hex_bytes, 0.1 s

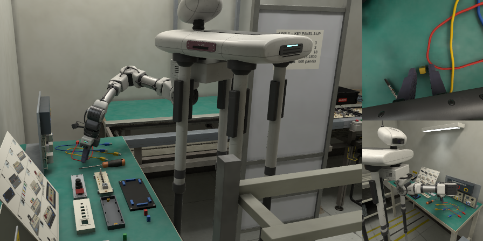R -425 655 1557, -27 96 1, 7 0 100, 24. Base. Camera 677, 1 28 96, 100 -3 0

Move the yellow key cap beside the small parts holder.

800800800800800800D1C800800800
